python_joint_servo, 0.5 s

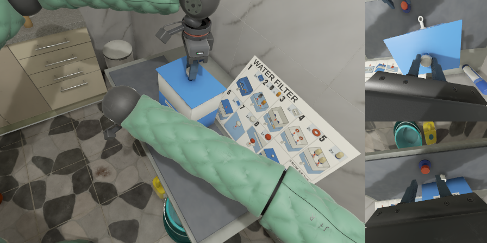R joints 100 23 -99 123 -106 88 -71, 619 61 81, 37 -5 -93, 13 99 -1, 46. L joints 99 35 -85 99 99 -99 -149, 780 92 220, 0 0 -100, 56 83 0, 27. Torso joints 443. Camera 410 -225 664, 42 38 -82, 72 -69 5
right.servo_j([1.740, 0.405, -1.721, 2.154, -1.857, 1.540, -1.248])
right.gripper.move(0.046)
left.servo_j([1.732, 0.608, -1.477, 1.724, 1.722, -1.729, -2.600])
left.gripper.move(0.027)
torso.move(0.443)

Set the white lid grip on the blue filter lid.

right.servo_j([1.740, 0.405, -1.720, 2.155, -1.857, 1.541, -1.247])
left.servo_j([1.730, 0.609, -1.479, 1.727, 1.721, -1.726, -2.508])
left.gripper.move(0.039)
